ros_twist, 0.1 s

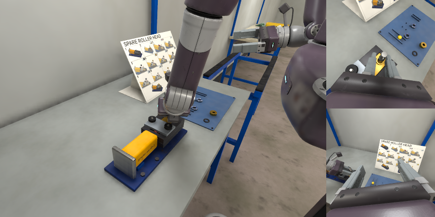R 325 -224 317, 94 26 -22, 31 -92 25, 94. L 434 18 86, 41 -57 -71, -82 -58 0, 27. Base. Camera 175 482 448, 45 -71 -54, -83 -56 6

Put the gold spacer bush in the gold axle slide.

right_twist: {linear: {x: 0.000, y: 0.000, z: 0.000}, angular: {x: 0.00, y: 0.00, z: 0.00}}
right_gripper: {position: 0.094}
left_twist: {linear: {x: 0.000, y: 0.000, z: 0.000}, angular: {x: 0.00, y: 0.00, z: 0.00}}
left_gripper: {position: 0.044}
cmd_vel: {linear: {x: 0.000, y: 0.000}, angular: {z: 0.00}}
